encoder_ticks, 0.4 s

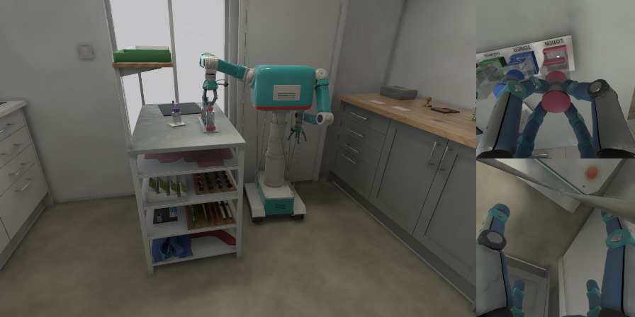R joints -34 7 -26 122 -6 -87 28, 130 -214 580, -1 0 -100, 98 -21 -1, 126, tips 0 -73 123, 72 0 123, 0 72 123, -72 0 123. L joints 86 133 93 71 74 92 34, -392 534 1020, 2 5 -100, -76 -65 -4, 26, tips 0 20 123, 19 0 123, 0 -20 123, -21 0 122. Torso joints 389. Base. Camera -1876 575 1356, 90 -13 -42, -13 -99 2
1664,2128,1754,3433,1978,1062,2370,126,0,-73,123,72,0,123,0,72,123,-72,0,123,3030,3558,3107,2861,2887,3099,2437,26,0,20,123,19,0,123,0,-20,123,-21,0,122,389,0,0,2048

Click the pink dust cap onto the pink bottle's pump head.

1664,2128,1754,3433,1977,1062,2370,126,0,-73,123,72,0,123,0,72,123,-72,0,123,3036,3559,3109,2863,2887,3091,2436,24,0,20,122,19,0,123,0,-20,123,-21,0,122,389,0,0,2048
